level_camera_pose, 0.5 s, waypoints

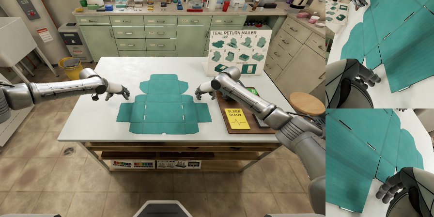R 270 623 600, 30 93 22, -92 21 34, 59, tips 12 13 134, 25 89 135, 6 88 135, -11 90 131. L -280 622 594, -23 94 24, -93 -14 -34, 104, tips 9 10 133, 25 -111 135, 6 -112 136, -11 -113 132. Base. Head 0 50. Camera 1452, 0 77 64, 100 0 0
R567656400530593522408521534059t500500500i500500500m500500500r500500500 L430656398477594524407486466104t500500500i500500500m500500500r500500500 B500500500 E500500

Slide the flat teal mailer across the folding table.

R567657390529593522408521534059 L430657388477594524407486466103i500498500
